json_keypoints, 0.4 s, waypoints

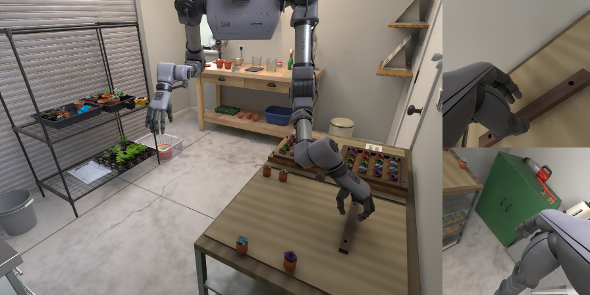R 259 -290 214, 0 -1 -100, 100 0 0, 96, tips 15 -12 123, 26 105 124, 5 106 125, -16 106 122, -40 102 103. L 487 412 54, 2 6 -100, -34 -94 -7, 36, tips 15 -21 125, 23 -72 125, 5 -72 125, -11 -40 66, -27 -38 59. Base. Camera 1174 149 622, -86 -19 -46, -21 98 -2
{"right": {"points": [259.5, -289.6, 334.3, 201.3, -290.2, 214.4, 317.3, -290.2, 214.2], "thumb": [15.0, -12.1, 123.1], "index": [25.9, 105.4, 124.4], "middle": [5.0, 106.3, 125.3], "ring": [-16.1, 106.2, 121.7], "little": [-39.7, 102.0, 103.2]}, "left": {"points": [484.5, 403.9, 173.7, 477.8, 385.3, 52.1, 497.1, 437.9, 56.0], "thumb": [15.1, -21.0, 124.7], "index": [22.7, -72.2, 125.4], "middle": [5.0, -72.1, 125.2], "ring": [-11.3, -40.2, 65.9], "little": [-27.1, -37.9, 59.1]}, "base": [0.0, 0.0, 0.000]}

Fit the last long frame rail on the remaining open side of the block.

{"right": {"points": [259.3, -290.7, 334.8, 201.2, -290.7, 214.8, 317.2, -290.7, 214.8]}, "left": {"points": [485.6, 405.4, 146.1, 483.4, 400.7, 25.5, 492.6, 425.7, 27.3], "thumb": [15.1, -29.9, 124.7], "index": [21.7, -63.7, 125.5], "middle": [5.0, -63.5, 125.2], "ring": [-11.6, -40.4, 65.1], "little": [-27.4, -37.8, 59.2]}, "base": [0.3, -0.3, 0.000]}
